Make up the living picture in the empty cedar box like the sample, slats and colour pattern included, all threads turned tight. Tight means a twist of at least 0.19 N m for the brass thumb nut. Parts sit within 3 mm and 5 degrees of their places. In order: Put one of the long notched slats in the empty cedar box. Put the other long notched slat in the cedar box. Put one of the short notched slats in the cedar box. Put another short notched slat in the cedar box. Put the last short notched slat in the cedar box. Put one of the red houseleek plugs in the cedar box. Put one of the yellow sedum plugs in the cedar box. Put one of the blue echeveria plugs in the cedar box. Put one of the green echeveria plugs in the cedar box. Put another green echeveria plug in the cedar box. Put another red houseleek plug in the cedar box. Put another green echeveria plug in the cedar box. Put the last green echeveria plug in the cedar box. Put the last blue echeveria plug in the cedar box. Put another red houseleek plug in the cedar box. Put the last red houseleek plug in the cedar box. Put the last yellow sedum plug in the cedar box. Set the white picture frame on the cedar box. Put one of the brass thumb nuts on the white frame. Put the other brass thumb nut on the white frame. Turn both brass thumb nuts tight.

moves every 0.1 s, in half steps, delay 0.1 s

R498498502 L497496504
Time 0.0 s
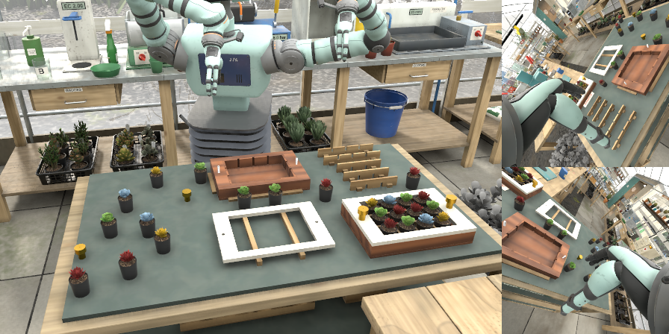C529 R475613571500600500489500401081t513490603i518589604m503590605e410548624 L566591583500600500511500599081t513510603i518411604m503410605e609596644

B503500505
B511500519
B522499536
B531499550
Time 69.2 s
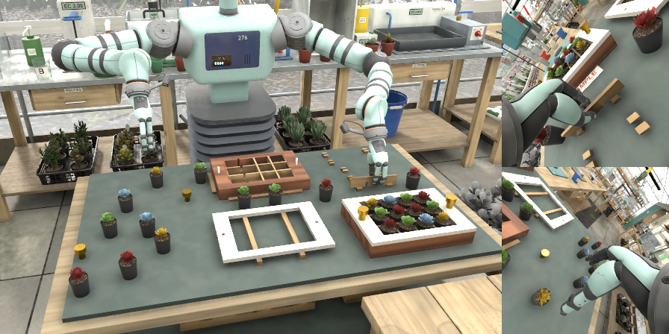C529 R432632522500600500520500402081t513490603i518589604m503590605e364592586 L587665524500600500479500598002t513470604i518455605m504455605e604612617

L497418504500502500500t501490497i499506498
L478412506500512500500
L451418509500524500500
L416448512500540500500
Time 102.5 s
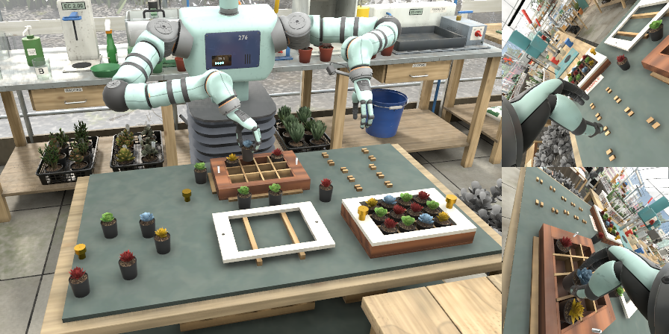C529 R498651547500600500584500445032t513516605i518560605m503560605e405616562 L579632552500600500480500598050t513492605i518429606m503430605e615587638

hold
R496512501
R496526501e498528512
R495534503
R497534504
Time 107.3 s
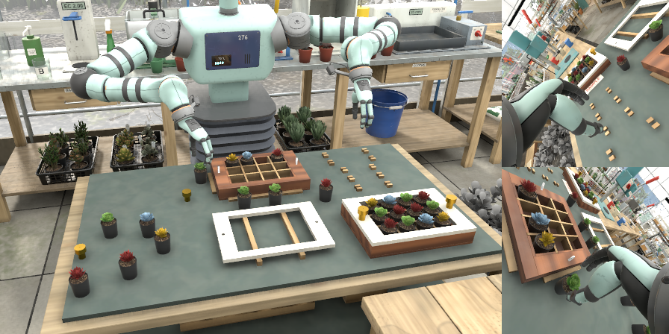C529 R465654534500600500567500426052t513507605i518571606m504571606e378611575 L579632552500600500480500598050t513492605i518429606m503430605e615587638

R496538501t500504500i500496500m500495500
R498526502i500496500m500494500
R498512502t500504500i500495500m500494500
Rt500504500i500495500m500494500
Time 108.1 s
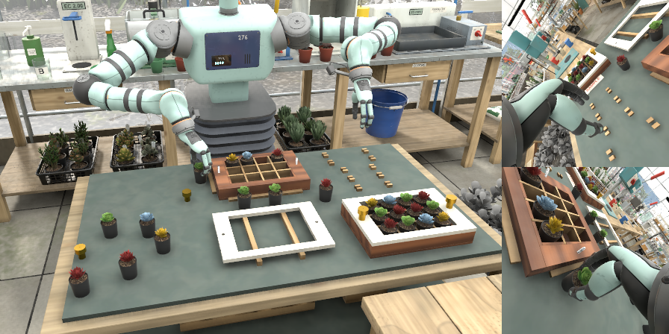C529 R464662534500600500567500426034t513513605i518560606m504559606e378616577 L579632552500600500480500598050t513492605i518429606m503430605e615587638

Rt500505499i499497499m500498499
R500494502t500510498i499496498m500497498
R500480502m500497499
R498462502t500507499i500497499
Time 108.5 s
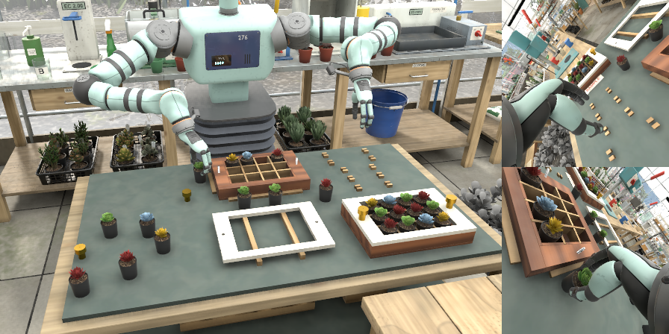C529 R464661534500600500567500426032t513513604i518558605m503558605e378616577 L579632552500600500480500598050t513492605i518429606m503430605e615587638

R498440502
R505424503
R525422509500496500500
R551430518500492500500
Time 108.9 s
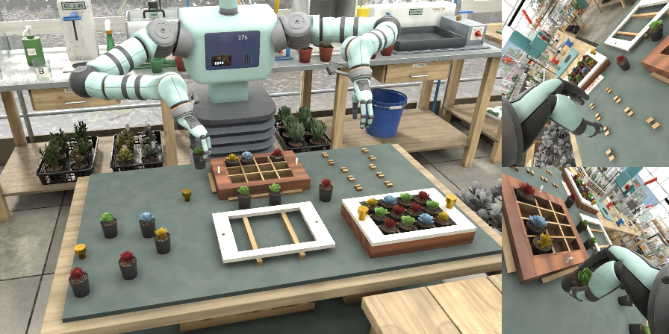C529 R465648534500600499567500426032t513514604i518559605m503558605e378609574 L579632552500600500480500598050t513492605i518429606m503430605e615587638

R580458528502488500500t500508499
R599484534500484500500i500496499
R607494538500482498500t501509499i500495499m500496499
R608496540500482498500
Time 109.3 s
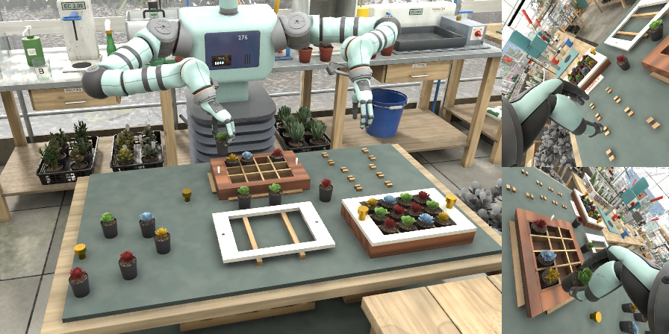C529 R484641541500600500574500433032t513514604i518559605m503558605e390607565 L579632552500600500480500598050t513492605i518429606m503430605e615587638

R606496540500482500500
R599502536500482500500e594520478
R570524526498488498500
R538544516498494498500
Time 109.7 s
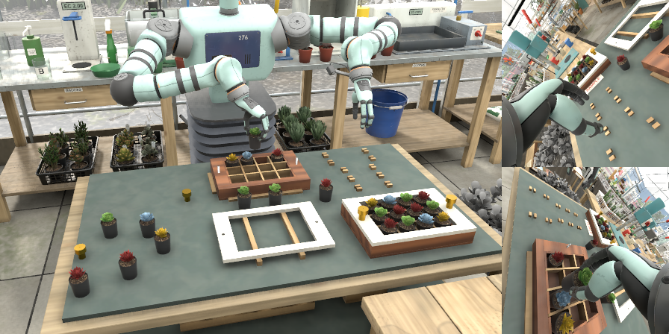C529 R506642548499600500582501443032t513514604i518558605m503558605e412610558 L579632552500600500480500598050t513492605i518429606m503430605e615587638

R513542507
R500528502500498498500
R498514502t500506500i500497500m500497500
hold
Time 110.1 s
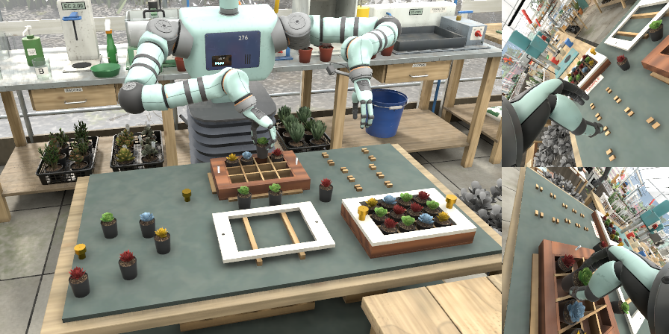C529 R510650550500600500584500445032t513514604i518558605m503558605e416616559 L579632552500600500480500598050t513492605i518429606m503430605e615587638

R498498502m500497499
Rt500507499
hold
hold
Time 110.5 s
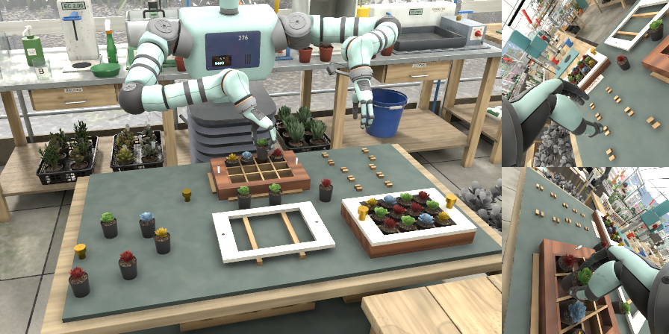C529 R510651550500600500584500445033t513513605i518559606m503558606e416617560 L579632552500600500480500598050t513492605i518429606m503430605e615587638

hold
hold
R496496501
hold
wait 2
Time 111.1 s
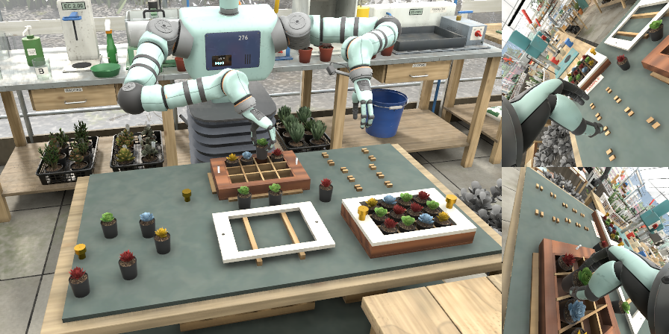C529 R509651550500600500584500445032t513514605i518559606m503558606e416617560 L579632552500600500480500598050t513492605i518429606m503430605e615587638

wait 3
R500512502
R500526502
R500532502
R498534502
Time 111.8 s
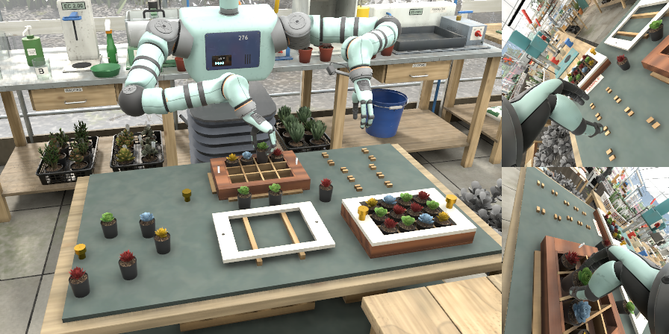C529 R510655550500600500584500445032t513514605i518559606m503558606e416619560 L579632552500600500480500598050t513492605i518429606m503430605e615587638

R498526502
R498514502
R498506502
hold
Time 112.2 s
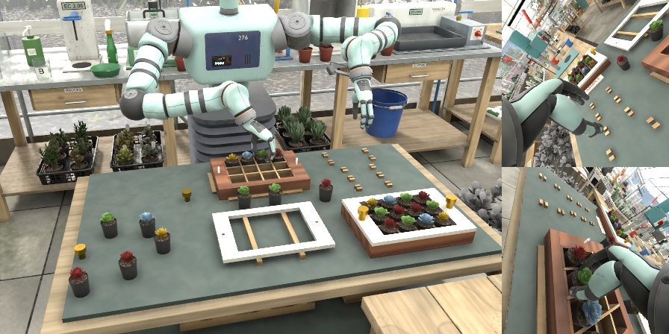C529 R510660549500600500584500445032t513514605i518559606m503558606e415623562 L579632552500600500480500598050t513492605i518429606m503430605e615587638

hold
Rt500505499m500498499
R498498502t500502500i500499500m500499500
Rt500499500i500501500m500501500
Rt500499500i500502500
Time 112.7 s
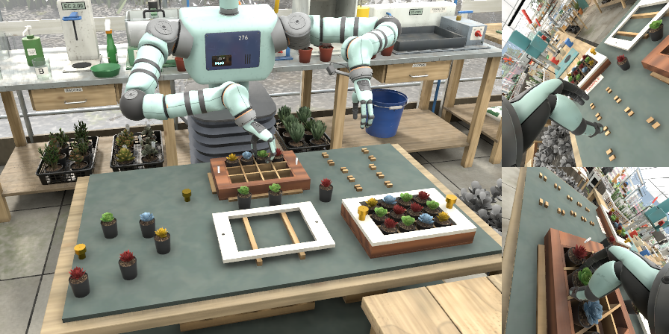C529 R510661549500600500584500445033t513513604i518559606m503559605e415623562 L579632552500600500480500598050t513492605i518429606m503430605e615587638

Rt500498500i500503500m500502500
Rt500498500i500503500m500503500
R498496502t500495500i500508500m500508500
R498492502t500491500i500516500m500516500
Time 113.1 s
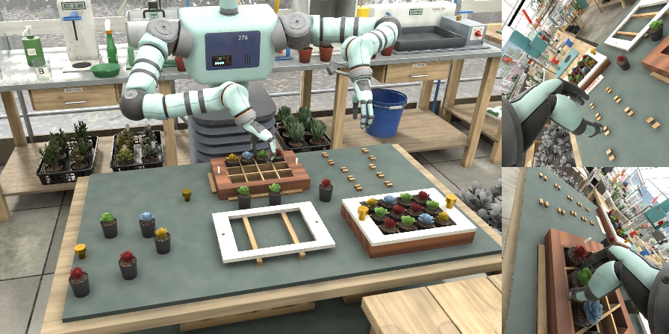C529 R509661550500600500584500445037t513511605i518561605m503560605e415623562 L579632552500600500480500598050t513492605i518429606m503430605e615587638

R500478502
R498460500t500496500i500507500m500508500
R495438493m500502500
R492426480t500501500
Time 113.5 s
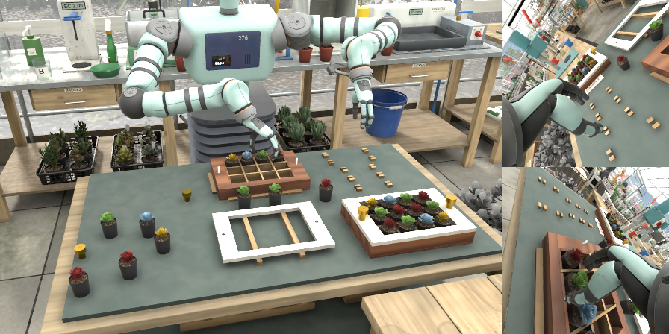C529 R510656549500600500584500446060t513503605i518576606m503575606e416620561 L579632552500600500480500598050t513492605i518429606m503430605e615587638

R480448445
R471478411
R466498393
R467506391
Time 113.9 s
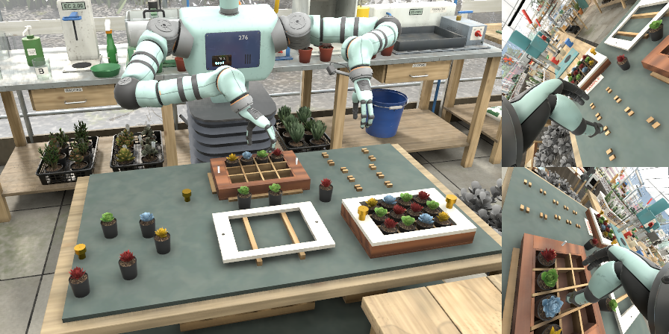C529 R506646538500600500584500446059t513504605i518575606m503575606e413613559 L579632552500600500480500598050t513492605i518429606m503430605e615587638

R466508393
R467506398
R471506409
R476506424
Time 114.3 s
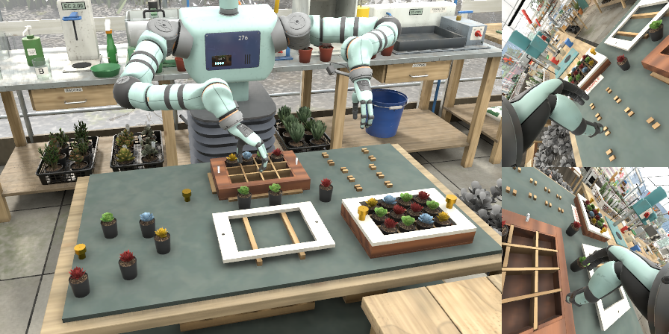C529 R500648514500600501584500446059t513504605i518575606m503575606e414612558 L579632552500600500480500598050t513492605i518429606m503430605e615587638

R484504450
R489500471
R494498489
R496498499
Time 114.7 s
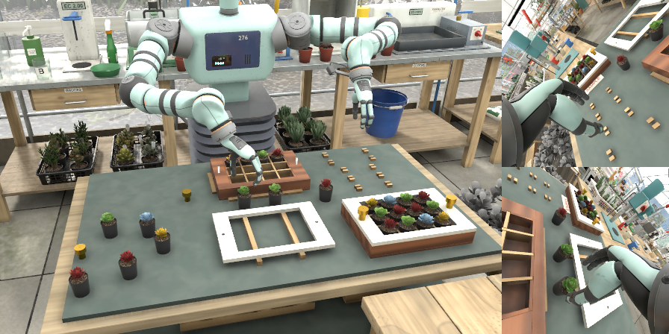C529 R496649501500600501584500446059t513504605i518575606m503575606e418611557 L579632552500600500480500598050t513492605i518429606m503430605e615587638

hold
hold
hold
R498512502t500505500i500497500m500495500
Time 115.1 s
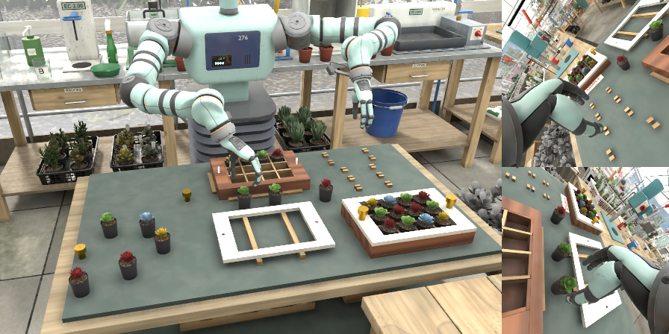C529 R496649500500600500584500445059t513504605i518575606m503575606e418611557 L579632552500600500480500598050t513492605i518429606m503430605e615587638

R498528502
R497540504i500497500m500495500
R497546504t500504500i500497500m500495500
R499538504t500504500i500497500m500495500
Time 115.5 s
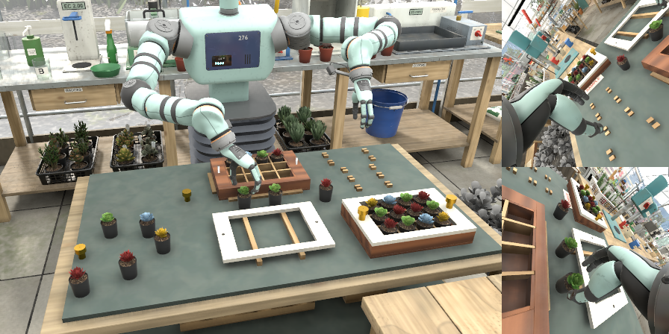C529 R496657501500600500584500445050t513508605i518572606m503570606e419614558 L579632552500600500480500598050t513492605i518429606m503430605e615587638

R499526504t500504500i500496500m500494500
R497512504t500504500i500496500m500494500
Rt500504500i500496500m500494500
Rt500504500i500495500m500494500
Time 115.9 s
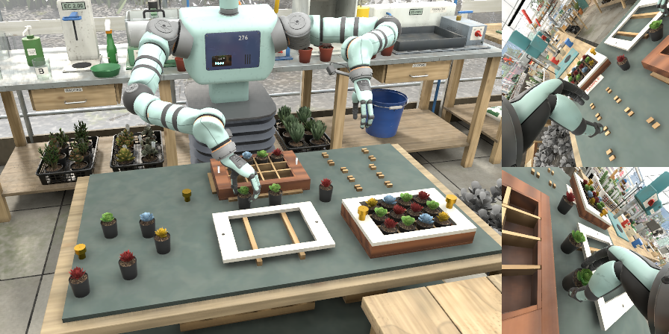C529 R496662501500600500584500446041t513512605i518568606m503564606e419617559 L579632552500600500480500598050t513492605i518429606m503430605e615587638

R498496502t500504500i500494500m500494500
Rt500499500i500494500m500499500
Ri500493500
Ri500493500
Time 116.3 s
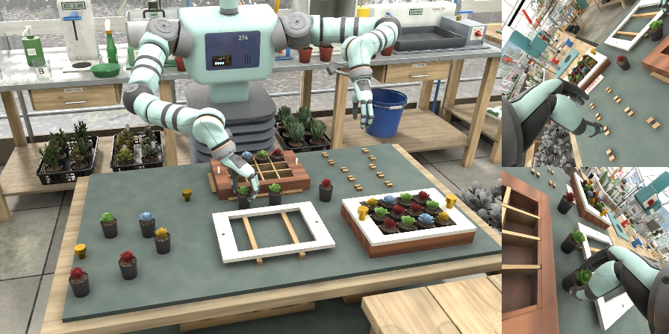C529 R496662501500600500584500445034t513514605i518561606m503560606e419617559 L579632552500600500480500598050t513492605i518429606m503430605e615587638

R498494502t500502499i500498499m501498499
R498480502t500508499i499497499m501497499
R498462502t501511499i499497499m500496499
R497440504t500509499i500496499
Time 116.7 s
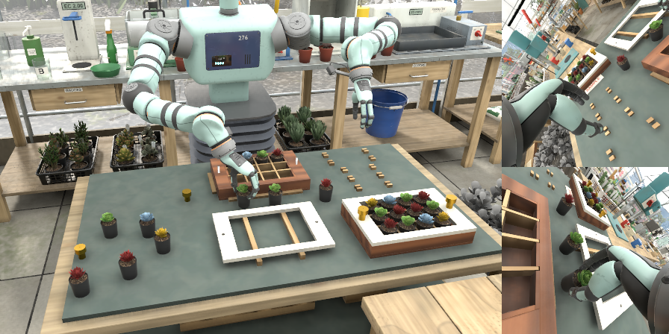C529 R496660501500600500584500445033t513514604i518559606m504559605e419617559 L579632552500600500480500598050t513492605i518429606m503430605e615587638

R501422506t500506499i500496499m500497499
R515420525
R529430547
R545458570t500507499
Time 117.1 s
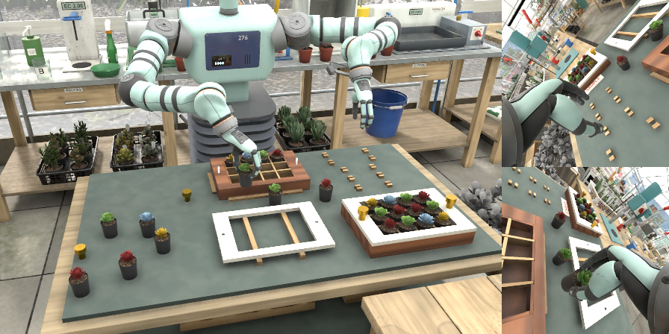C529 R498644504500600500584500445032t513514604i518559605m503559605e418610557 L579632552500600500480500598050t513492605i518429606m503430605e615587638

R558484589t500508499i500496499
R564494596t501509499i500495499m500497499
R564496596
R562498596
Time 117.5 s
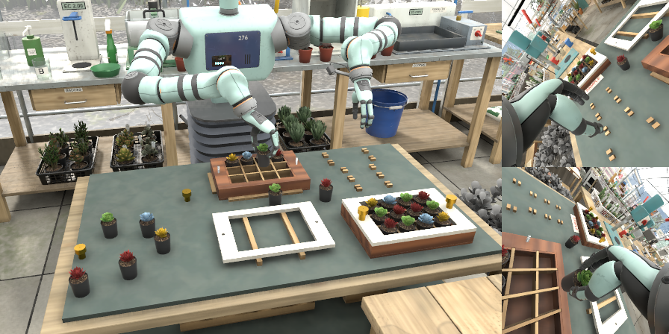C529 R511641523500600500584500445032t513514604i518558605m503559605e420608556 L579632552500600500480500598050t513492605i518429606m503430605e615587638

R558502589t500509499
R542524565
R523544539
R507542516t500508499i499496499
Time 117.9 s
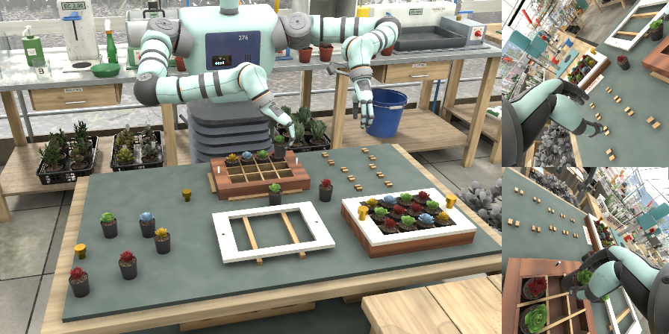C529 R522645540500600500584500445032t513514604i518559605m503559605e428610557 L579632552500600500480500598050t513492605i518429606m503430605e615587638

R499528504t500506499
R496514501
hold
hold
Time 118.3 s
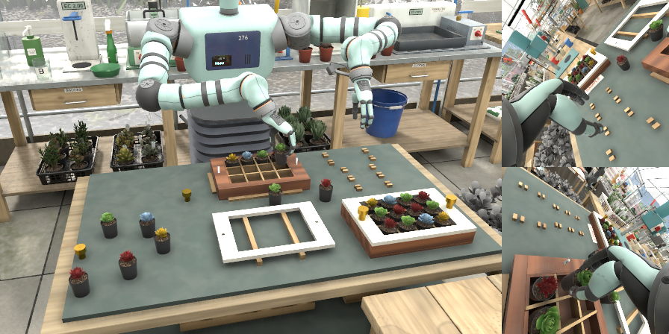C529 R523651541500600500584500445032t513514604i518559605m503558605e429614558 L579632552500600500480500598050t513492605i518429606m503430605e615587638

hold
R498496502
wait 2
R500510500
R500526500
R500534502
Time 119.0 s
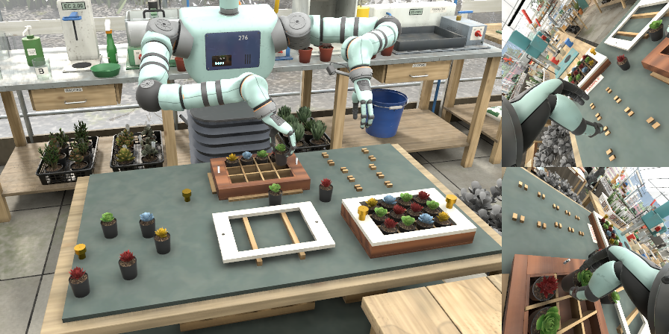C529 R523652540500600500584500445032t513514604i518558605m503558605e429615558 L579632552500600500480500598050t513492605i518429606m503430605e615587638

R498534502
R498526502
R498514502
hold
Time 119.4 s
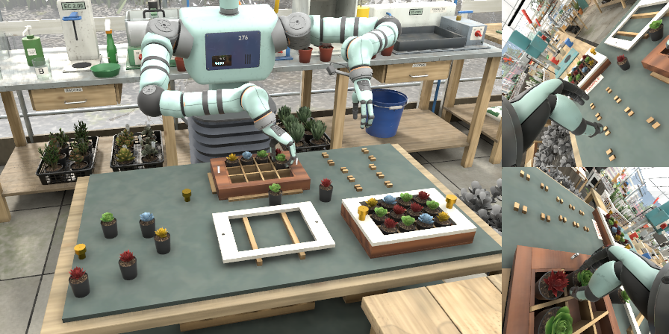C529 R523660540500600500584500445032t513514604i518558605m503558605e429619560 L579632552500600500480500598050t513492605i518429606m503430605e615587638

hold
hold
R498498502t500503500i500498500m500499500 L488502489500504500500t500504500i500496500m500495500
R498500502t499500500i500499500m500499500 L475508471500510500500
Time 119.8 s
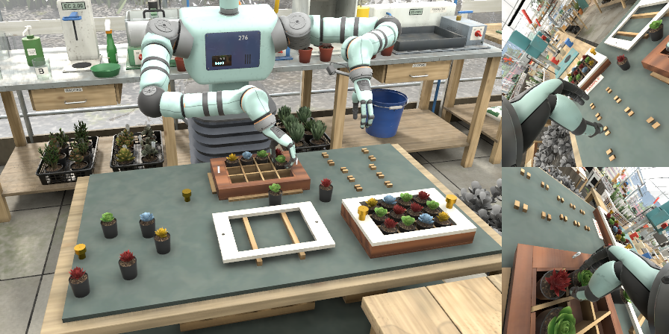C529 R523660541500600500584500445032t513514604i518558605m503558605e429620560 L579632552500600500480500598050t513492605i518429606m503430605e615587638

Rt500499500i500501500m500501500 L460518445500520500500
Rt500499500i500502500m500502500 L446528424498528500500
Rt500498500i500503500m500503500 L438532414498530500500
R498496502t500497500i500504500m500504500 L434532409498532500500
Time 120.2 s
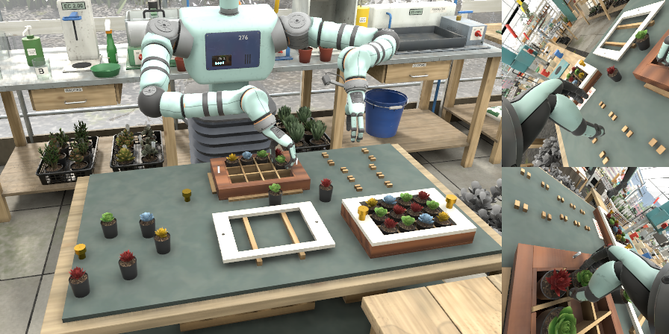C529 R523661541500600500584500445035t513512604i518559605m503560605e429620560 L570638538500600501497499600058t513496605i518426606m503425605e611595626

Rt500493500i500512500m500512500 L434534409498534500500
R498492502t500496500i500511500 L436532414498532500500
R498476502t500499500i500507500 L442528423498528500500
R498456502500502500500m500502500 L451522437498524500500
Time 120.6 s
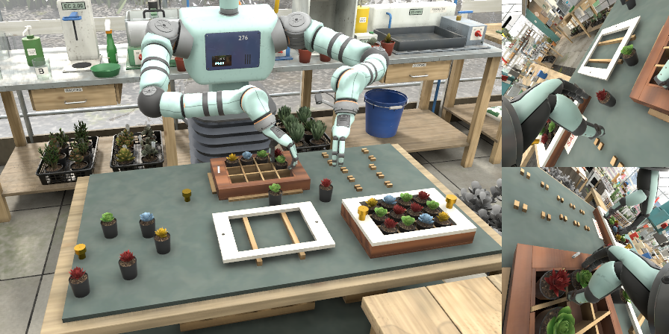C529 R523660540500600500584500445051t512507604i518570605m503570605e429620560 L557646518500600501521499598058t513496605i518425606m503425605e599605607

R489432502500504500500 L466514456498516500500
R474418499500506500500 L478506475498510502500
R438432492500514500500 L488500489
R404456483500524500500
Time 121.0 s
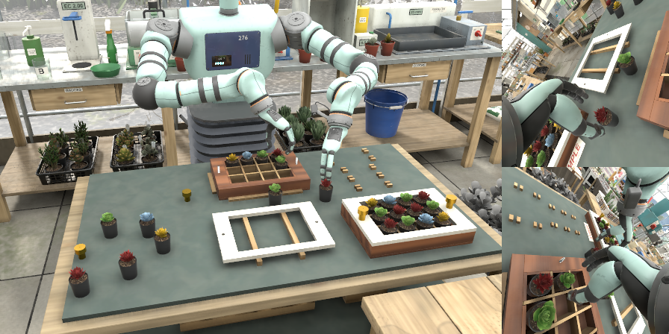C529 R519646540500600500581500442051t513508604i518571605m503571605e427612557 L551649509499600501531499595058t513496605i518425606m503425605e589608598

R386474479500528500500
R380482478500528500500
R380484480502528502500
R380484478502530502500
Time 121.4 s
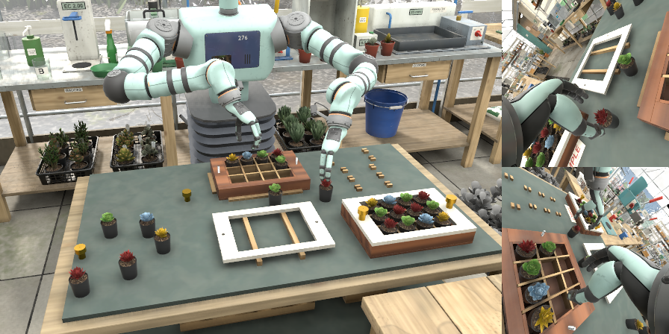C529 R495640535501600500568499426051t513508604i518571605m503571605e407607558 L550649509499600500531500595058t513496605i518425606m503425605e589608598

R382484478500530500500
R382482478500530500500
R382482478502530502500
R382484478502528502500
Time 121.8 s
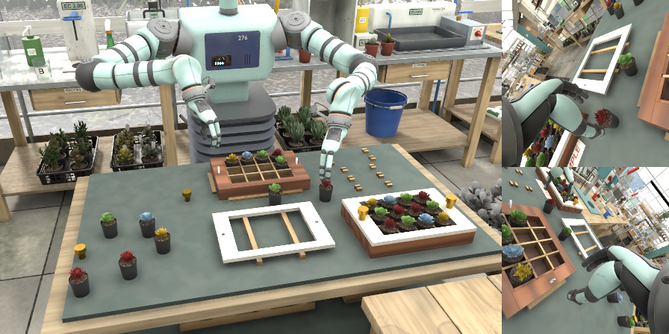C529 R469637529501600499550499413051t513508604i518571605m503571605e386602566 L550649509499600500531500595058t513496605i518425606m503425605e589608598

R382484478500528502500
R383484481500530502500
R397484484502526500500
R415486485500522500500
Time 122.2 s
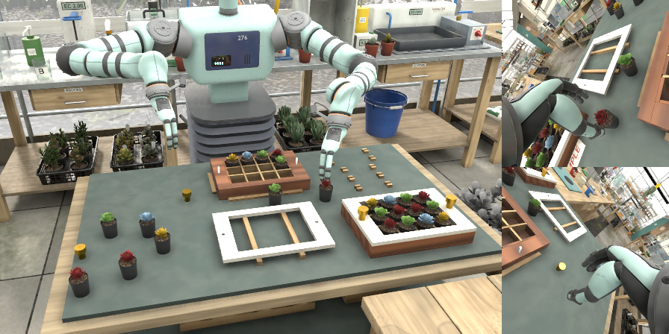C529 R443634524501600500530500405051t513508604i518571605m503571605e370593578 L550649509499600500531500595058t513496605i518425606m503425605e589608598

R441490490500514502500 L502498502
R466492495500508502500
R486494499
hold
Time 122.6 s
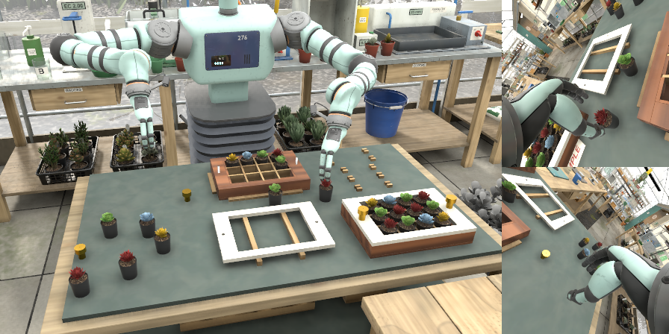C529 R432632522500600500521500402051t513508604i518571605m503571605e364588586 L550649509499600500531500595058t513496605i518425606m503425605e589608598

hold
R502498502
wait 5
R504496503 L502496502
R504496503500502500500
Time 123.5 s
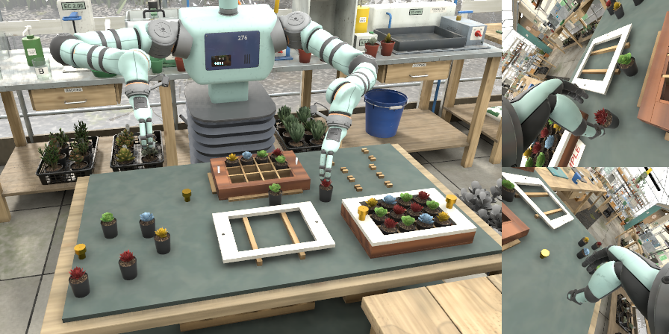C529 R432632522500600500521500402051t513508604i518571605m503571605e364588586 L550649509499600500531500595058t513496605i518425606m503425605e589608598

hold
hold
L502512502t500498500m500503500
L502528502t500496500i500502500m500505500
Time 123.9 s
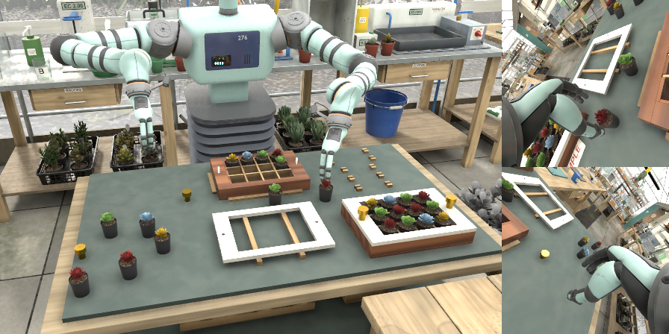C529 R432632522500600500520500402051t513508604i518571605m503571605e364588586 L550649509499600500531500595058t513496605i518425606m503425605e589608598

L501540504t500496500
L501544504498500500500t500496500m500505500
L502538502t500496500i500502500m500505500
L502526502t500496500i500503500m500505500
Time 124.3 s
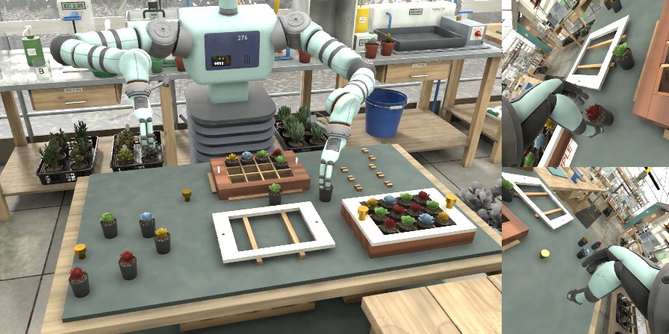C529 R432632522500600500520500402051t513508604i518571605m503571605e364588586 L551658509500600500531500595051t513492605i518427606m503430605e588613599

L501514504t500496500m500505500
Lt500496500i500502500m500505500
L500496502t500496500i500503500m500505500
Lt500496500m500506500
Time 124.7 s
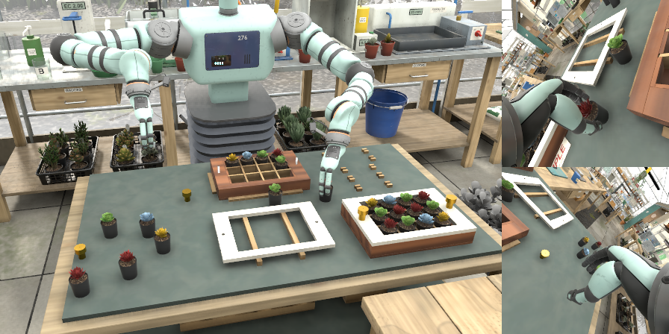C529 R432632522500600500520500402051t513508604i518571605m503571605e364588586 L551662509500600500531500595042t513487605i518430606m503436605e587615599

Lt500496500i500504500m500506500
Lt500501500i500505500m500501500
Li500506499
L502494502i500507499
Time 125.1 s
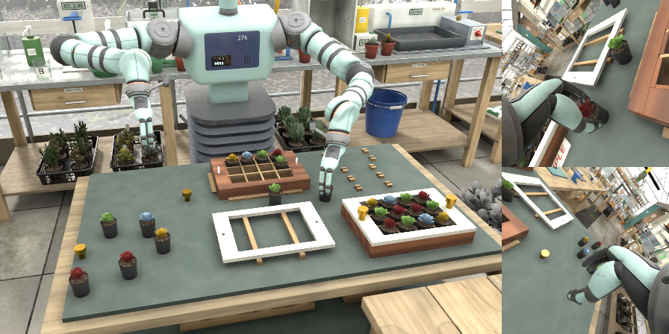C529 R432632522500600500520500402051t513508604i518571605m503571605e364588586 L551662509500600500531500595036t513486605i518435606m503440606e587615599

L502476502i500506500
L500454502i500505500
L499432504t500496500i499500500m500502500
L495418507t500492499i499502499m500503499
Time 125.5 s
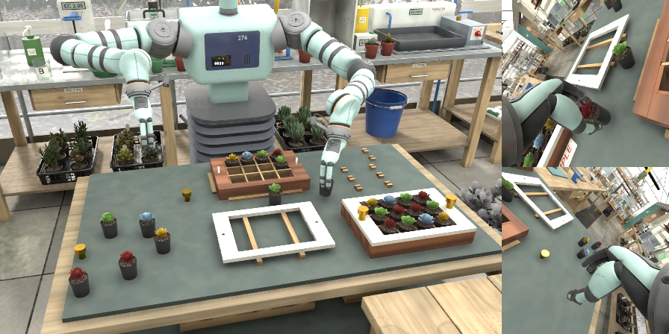C529 R432632522500600500520500402051t513508604i518571605m503571605e364588586 L551656509500600500531500595035t513488605i518441606m503440606e588613599

L465424522500506500500
L429440539500512500500t500492499i500504499m501504499
L406466553500514500500i500505499
L395488558502516500500t501491499
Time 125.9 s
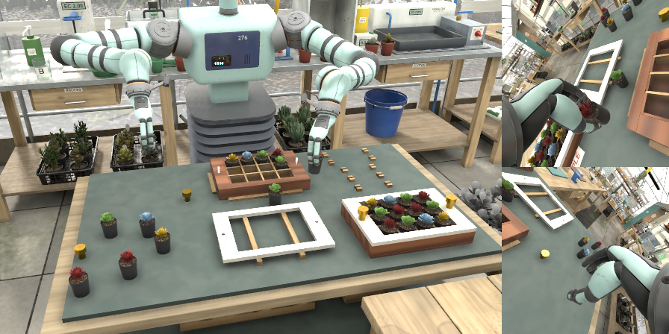C529 R432632522500600500520500402051t513508604i518571605m503571605e364588586 L540641514500600499537501593032t513485605i518440605m503441605e590606598

L390496562502516500500i500506499m500504499
L388496561500516500500
L388496561500516500500
L394502560502516502500i500505499
